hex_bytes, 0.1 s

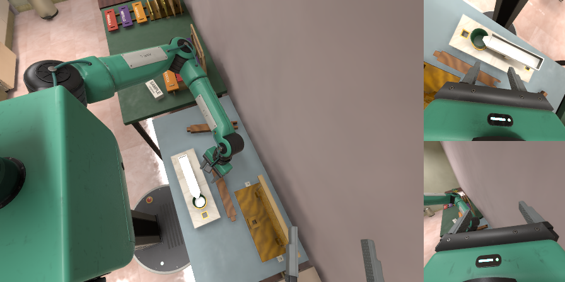R 182 393 -12, 17 7 98, 99 -1 -17, 110. L -53 821 225, -42 88 -24, -62 -9 78, 64. Camera 984, -4 91 41, 100 5 0

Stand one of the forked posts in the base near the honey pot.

8008008008008008000007C27DE83387C80875569F
